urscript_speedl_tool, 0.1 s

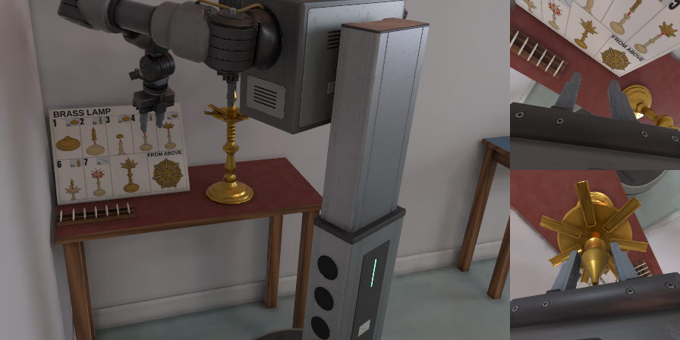R -53 466 1514, 0 100 0, -6 0 -100, 46. L -289 531 1433, -17 94 29, 77 -6 64, 42. Base. Camera 1496, 2 42 91, 100 -4 0

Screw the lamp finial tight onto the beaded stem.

speedl(in_tool([0.001, 0.006, 0.005, -0.01, 0.00, -2.10]), a=5) # right
rq_move(149) # right
speedl(in_tool([0.000, 0.000, 0.000, 0.00, 0.00, 0.00]), a=5) # left
rq_move(158) # left
set_base([0.000, 0.000, 0.00])
